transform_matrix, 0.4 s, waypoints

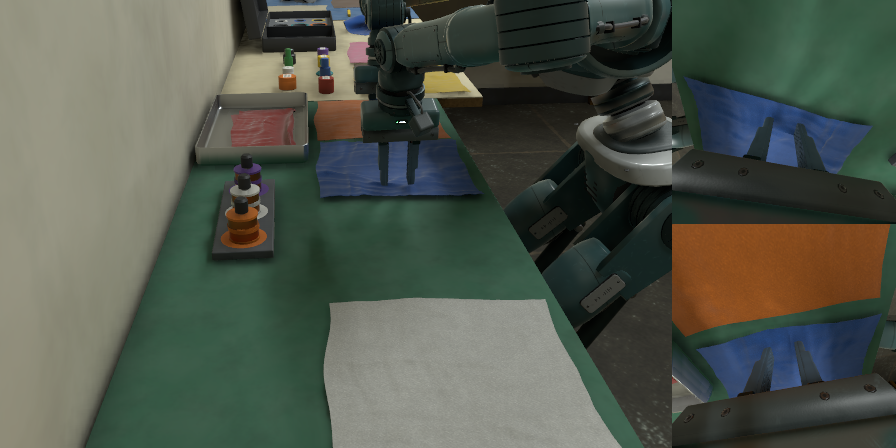R 342 -43 29, -1 17 -98, -100 0 1, 30. L 346 160 29, -2 -17 -99, 100 1 -2, 30. Base. Camera 478 1162 449, -3 -89 -45, -100 4 -1
right matrix: 0.002 -1.000 -0.008 0.342 -0.985 -0.003 0.174 -0.043 -0.174 0.008 -0.985 0.029; gripper: 0.030
left matrix: -0.008 1.000 -0.015 0.346 0.985 0.006 -0.171 0.160 -0.171 -0.017 -0.985 0.029; gripper: 0.030
base: 0.000 0.000 0.000

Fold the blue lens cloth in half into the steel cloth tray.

right matrix: 0.003 -1.000 -0.006 0.342 -0.985 -0.004 0.174 -0.043 -0.174 0.005 -0.985 0.015
left matrix: -0.007 1.000 -0.006 0.347 0.985 0.006 -0.170 0.160 -0.170 -0.007 -0.985 0.015
